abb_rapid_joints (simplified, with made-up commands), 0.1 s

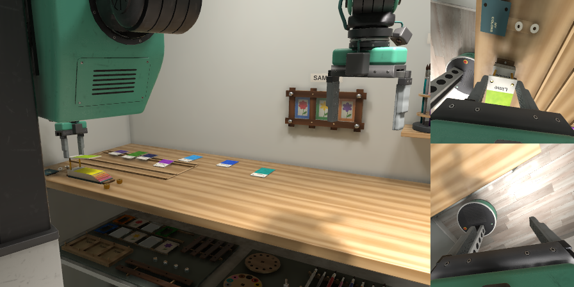R joints -1 125 -20 132 -73 53 -150, 362 -449 321, 0 0 -100, 0 -100 0, 110. L joints 58 106 -106 108 93 -45 -75, 232 619 87, -4 -12 -99, 95 31 -8, 57. Torso joints 823. Base. Camera -257 -757 424, 64 73 -22, 75 -66 -1
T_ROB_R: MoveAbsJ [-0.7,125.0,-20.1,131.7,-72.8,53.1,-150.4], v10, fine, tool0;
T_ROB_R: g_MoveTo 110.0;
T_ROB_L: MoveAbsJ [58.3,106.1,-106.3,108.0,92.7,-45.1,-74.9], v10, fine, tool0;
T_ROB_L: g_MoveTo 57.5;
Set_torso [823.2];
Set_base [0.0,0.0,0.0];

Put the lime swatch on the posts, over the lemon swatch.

T_ROB_L: MoveAbsJ [58.0,105.4,-106.8,107.4,92.6,-44.3,-74.8], v40, fine, tool0;
T_ROB_L: g_MoveTo 47.6;
Set_base [0.0,-0.1,0.0];
